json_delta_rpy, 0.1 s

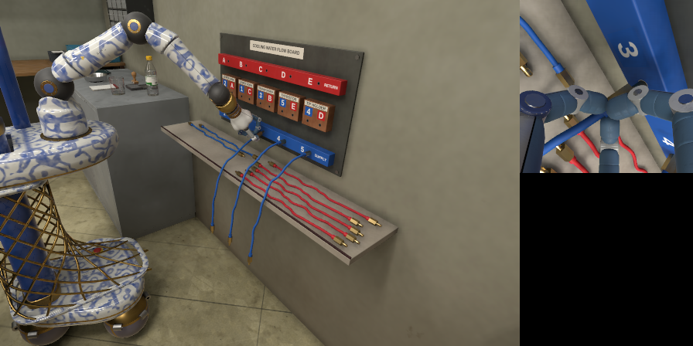R 679 -300 871, 67 0 -74, 40 -84 37, 6, tips 0 -7 135, 8 4 127, -13 11 134. Base. Camera -50 -1236 1314, 56 69 -46, 79 -61 4

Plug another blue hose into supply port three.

{"arm": {"position": {"x": 0.7, "y": 0.0, "z": 3.1}, "rotation": {"roll": 0.0, "pitch": -1.7, "yaw": 0.0}, "grip": 0.00, "index": {"index_x": -1.1, "index_y": -0.6, "index_z": -0.5}}}
